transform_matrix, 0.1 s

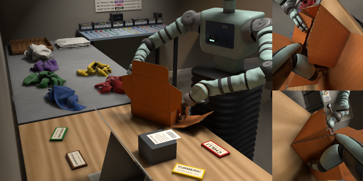R 506 -128 30, 39 30 -87, -12 96 27, 45, tips 13 21 104, 18 79 106, 3 77 105. L 501 92 17, 35 0 -94, -18 98 -6, 0, tips 14 -25 103, 17 -34 102, 4 -34 102. Base. Camera 1447 1009 686, -57 -74 -37, -79 62 -2
right matrix: -0.913 -0.121 0.390 0.506 -0.001 0.955 0.296 -0.128 -0.409 0.269 -0.872 0.030; gripper: 0.045; thumb: 0.013 0.021 0.104; index: 0.018 0.079 0.106; middle: 0.003 0.077 0.105
left matrix: -0.921 -0.180 0.345 0.501 -0.190 0.982 0.005 0.092 -0.340 -0.061 -0.938 0.017; gripper: 0.000; thumb: 0.014 -0.025 0.103; index: 0.017 -0.034 0.102; middle: 0.004 -0.034 0.102
base: 0.000 0.000 0.000

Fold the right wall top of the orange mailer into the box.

right matrix: -0.913 -0.119 0.391 0.507 0.003 0.955 0.296 -0.129 -0.408 0.271 -0.872 0.031; gripper: 0.030; thumb: 0.017 0.054 0.089; index: 0.017 0.052 0.104; middle: 0.004 0.060 0.103
left matrix: -0.921 -0.181 0.345 0.502 -0.191 0.982 0.005 0.093 -0.340 -0.062 -0.939 0.015; thumb: 0.019 -0.050 0.094; index: 0.015 -0.022 0.095; middle: 0.005 -0.023 0.093
